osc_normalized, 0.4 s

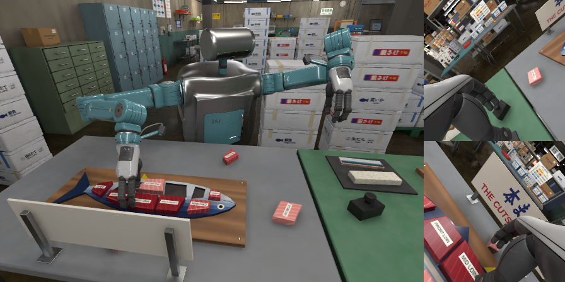R 560 -410 84, -2 -6 -100, 97 -25 0, 61, tips 15 8 124, 21 84 126, 4 85 125. L 575 202 242, 1 0 -100, -94 34 -1, 45, tips 15 -16 124, 21 -77 126, 4 -77 126. Base. Camera 1062 -334 492, -84 25 -48, 30 95 -2

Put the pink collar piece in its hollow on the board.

[0.165, -0.120, 0.022, -0.080, 0.000, 0.811, -0.28, 0.000, 0.000, 0.000, 0.000, 0.000, 0.000, 0.000, 0.000, 0.000, 0.000, 0.000, 0.000, 0.000, 0.000, 0.000, 0.05, 0.000, 0.000, 0.000, 0.000, 0.000, 0.000, 0.000, 0.000, 0.000, 0.000, 0.000, 0.000]
